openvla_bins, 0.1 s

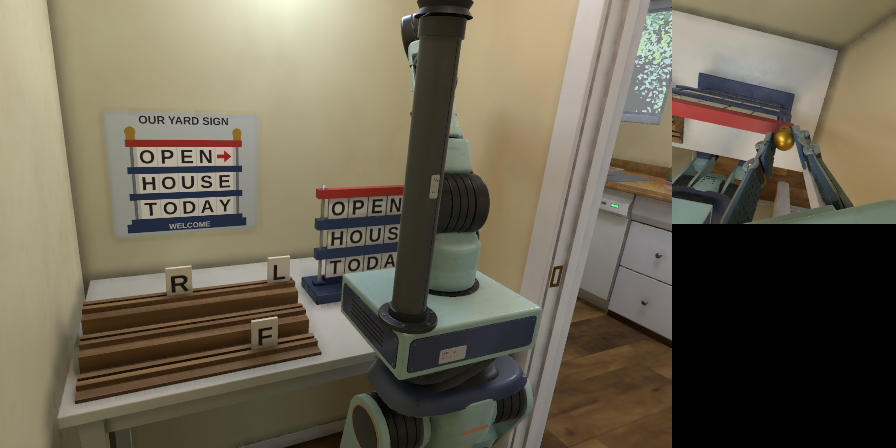R 277 -150 1286, -6 95 29, 63 -19 76, 30. Base. Camera 572, 6 -95 -30

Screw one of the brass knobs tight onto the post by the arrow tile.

128 128 128 125 166 140 1 128 128 128
